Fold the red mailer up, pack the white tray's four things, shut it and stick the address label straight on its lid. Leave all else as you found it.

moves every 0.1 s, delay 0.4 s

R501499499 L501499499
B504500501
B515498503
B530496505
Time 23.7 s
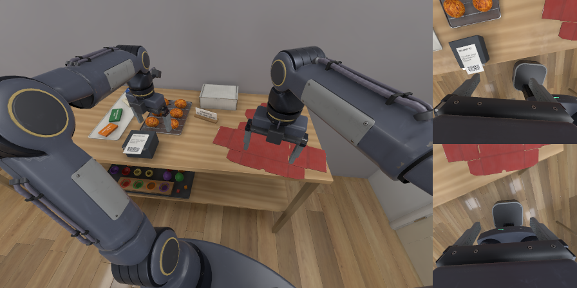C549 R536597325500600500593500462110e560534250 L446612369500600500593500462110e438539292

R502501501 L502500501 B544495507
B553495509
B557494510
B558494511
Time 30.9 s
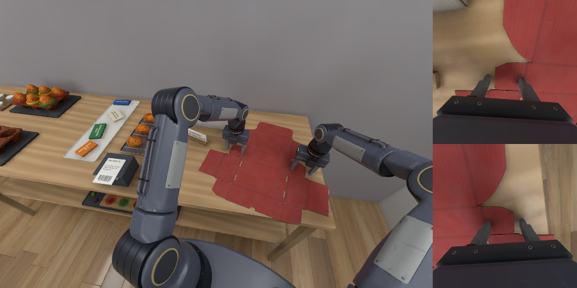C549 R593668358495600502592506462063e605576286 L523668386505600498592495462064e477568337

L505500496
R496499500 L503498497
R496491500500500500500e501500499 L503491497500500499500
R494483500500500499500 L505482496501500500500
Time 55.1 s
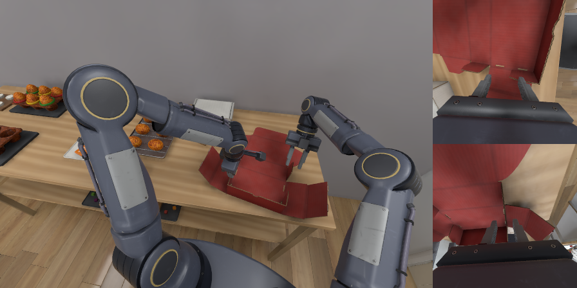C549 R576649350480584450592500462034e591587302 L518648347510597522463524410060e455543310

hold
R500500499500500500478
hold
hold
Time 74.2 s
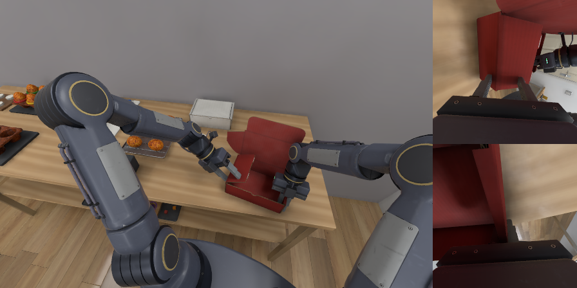C549 R560665314484591462592500461009e582555283 L516648336564572473566430472058e440549315

L503515498507500518494
L501517499507500518500
L499516500507501517490
L495513502506501518479
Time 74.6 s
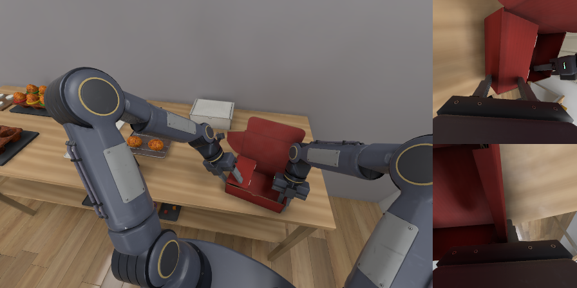C549 R560665315484591462592500461009e582555284 L517653336547586480579449466058e447546313

L493509502504500519479
L497507499499501518500
L497506496494501516496
L496504495489500514500
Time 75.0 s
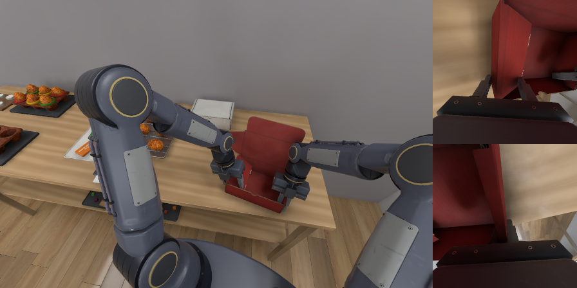C549 R560665315484591462592500461009e582555284 L517660336520598491590478461046e465543312

L496502494485500513490
L496501495483500511490
L497502495484500511490
L497502497489500507490
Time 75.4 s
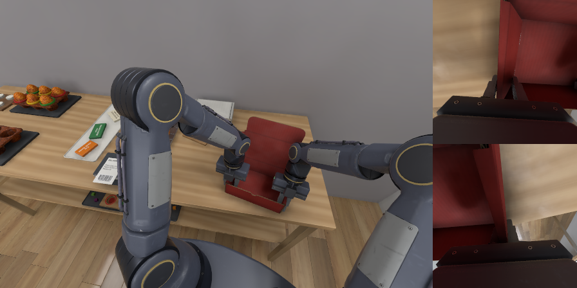C549 R560665315484591462592500461009e582555284 L515662337496599490592500461030e475545312

L497502499494500502490
L497502499497500499490
L497502499497500498490
L498502499498501499491
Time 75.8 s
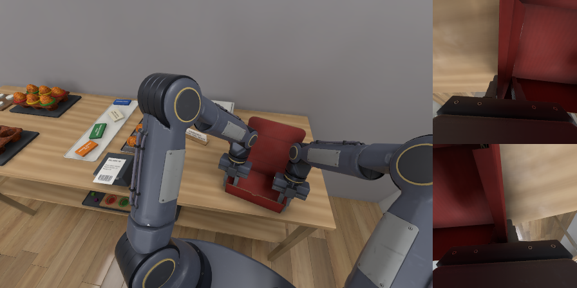C549 R560665315484591462592500460009e582555283 L513662335481593469592505461025e481551320

hold
L500502498500500501495
hold
hold
